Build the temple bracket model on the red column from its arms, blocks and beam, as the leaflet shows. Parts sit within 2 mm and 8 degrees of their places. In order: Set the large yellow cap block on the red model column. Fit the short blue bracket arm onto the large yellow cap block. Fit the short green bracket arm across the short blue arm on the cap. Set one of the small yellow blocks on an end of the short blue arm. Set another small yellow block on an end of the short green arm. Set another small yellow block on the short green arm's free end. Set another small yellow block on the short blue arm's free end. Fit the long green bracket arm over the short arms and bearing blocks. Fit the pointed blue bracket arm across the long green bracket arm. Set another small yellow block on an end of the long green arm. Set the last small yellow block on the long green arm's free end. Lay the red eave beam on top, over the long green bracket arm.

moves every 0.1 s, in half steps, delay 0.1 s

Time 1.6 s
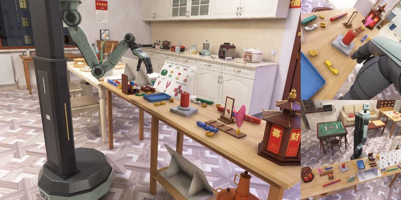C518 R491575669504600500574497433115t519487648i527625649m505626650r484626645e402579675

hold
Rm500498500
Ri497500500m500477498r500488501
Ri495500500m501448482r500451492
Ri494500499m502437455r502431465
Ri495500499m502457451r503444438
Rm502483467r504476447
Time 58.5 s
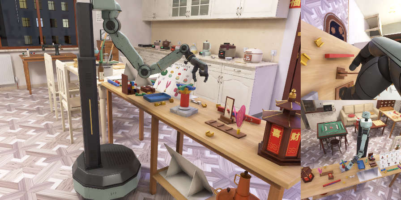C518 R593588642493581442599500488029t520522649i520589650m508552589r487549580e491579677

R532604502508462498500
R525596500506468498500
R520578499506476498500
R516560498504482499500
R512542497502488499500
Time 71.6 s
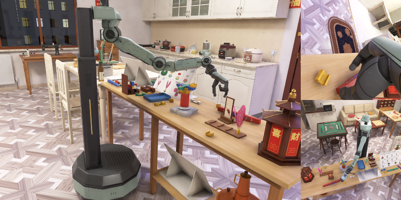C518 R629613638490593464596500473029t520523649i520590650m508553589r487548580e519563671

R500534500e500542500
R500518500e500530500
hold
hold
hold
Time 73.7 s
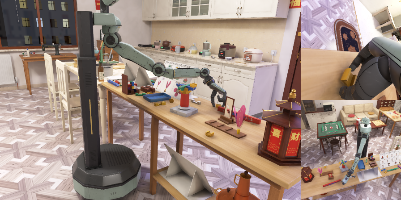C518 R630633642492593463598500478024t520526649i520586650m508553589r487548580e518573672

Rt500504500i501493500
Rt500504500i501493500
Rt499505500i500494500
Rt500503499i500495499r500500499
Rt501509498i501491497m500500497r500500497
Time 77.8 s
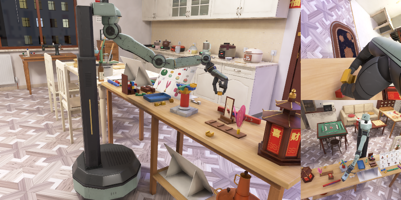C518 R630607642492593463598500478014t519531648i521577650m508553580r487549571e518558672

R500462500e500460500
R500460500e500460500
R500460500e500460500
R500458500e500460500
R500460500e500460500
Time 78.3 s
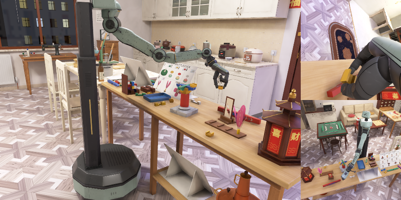C518 R630596642492593463598500478014t519531648i521577650m508553580r487549571e518547672

R500462500e500462500
R498462501e500462500
R498458501e500460500
R500460500e500458500
R500460500e500458500
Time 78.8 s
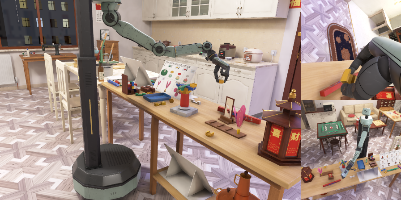C518 R630584642492593463598500478014t519531648i521577650m508553580r487549571e518536672

R500458500e500458500
R500456500e500458500
R500458500e500458500
R500460500e500458500
R500460500e500460500
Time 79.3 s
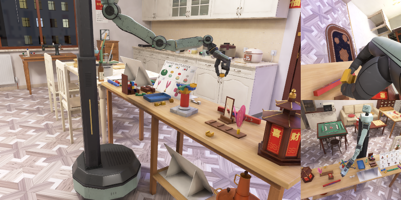C518 R630573642492593463598500478014t519531648i521577650m508553580r487549571e518524672

R500460500e500462500
R500460500e500462500
R500462500e500462500
R500464500e500462500
R498464501e500462500
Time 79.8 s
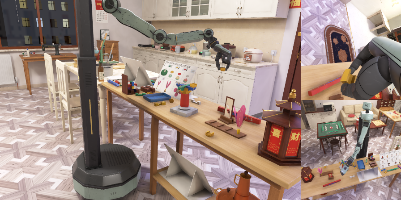C518 R630563642492593463598500478014t519531648i521577650m508553580r487549571e518513672

R500466500e498460501
R500472500e500460500
R500480500e500472500
R500490500e500488500
hold
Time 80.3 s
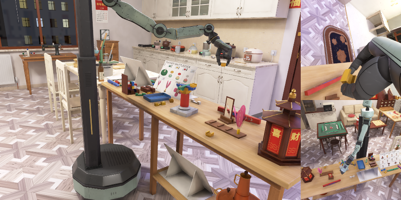C518 R630555642492593463598500478014t519531648i521577650m508553580r487549571e518503672

hold
R484502494500496500500
R465506485500492500500
R448512477500486500500
R441514472500482500500
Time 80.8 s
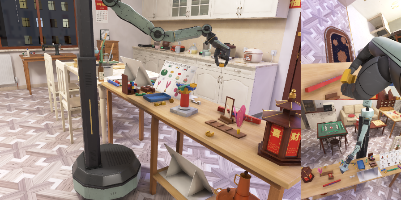C518 R625556640494593463598500482014t519531648i521577650m508553580r487549571e514509671

R432518469500480500500
R421520461501474502500
R414524459501468502500
R405526453501462502500
R395528447501456502500
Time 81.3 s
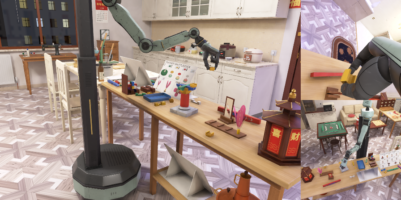C518 R605562631503593462600500508014t519531648i521577650m508553580r487549571e495529665

R390528444501454502500
R391528446501454502500
R391530446501456502500
R391530446501456502500
R392530446502460501500
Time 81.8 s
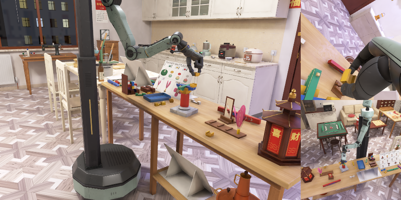C518 R575569616519592467587500549014t519531648i521577650m508553580r487549571e472542658

R399528446502466501500
R414528457501476502500
R433530466501484502500
R459530480
R480526489
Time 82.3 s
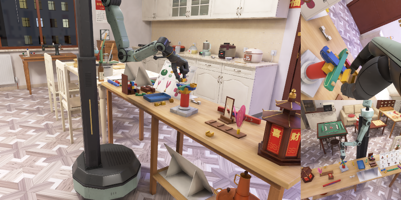C518 R552577605527592473573499569014t519531648i521577650m508553580r487549571e459546653

R493516496
R498506499
R498502501499500502500
hold
hold
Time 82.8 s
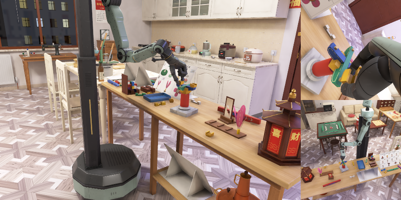C518 R551580605526593473573500569014t519531648i521577650m508553580r487549571e457547654

hold
R502502499
R503504497502502499500
R502508499
R500510500
R500510500
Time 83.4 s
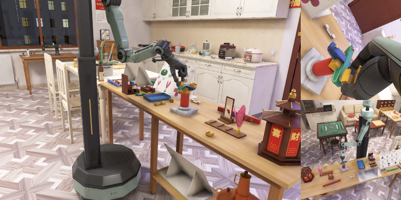C518 R551582604526593473573499568014t519531648i521577650m508553580r487549571e457546653

R500508500
R500508500
R500508500500498500500
R500506500
hold
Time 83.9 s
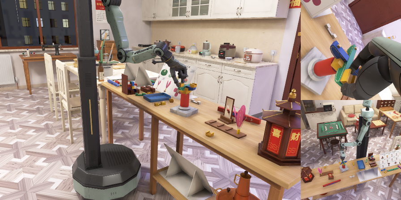C518 R551584604526593473573499569014t519531648i521577650m508553580r487549571e457547654

hold
Rt502512497i502489497
Rt501504499i501496499
Rt500499500i499500500
Ri499500500
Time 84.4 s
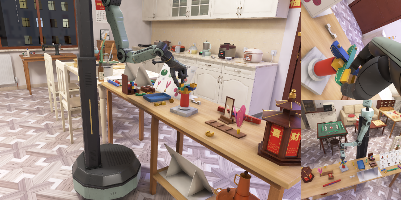C518 R551584604526593473573499569016t520531648i521578650m508553580r487549571e457547654

Ri500501500
Rt500499500
Rt500498500i500502500
Rt500494500i499508500m500500502r500500502
Rt500492500i499510500m500499506r500499505
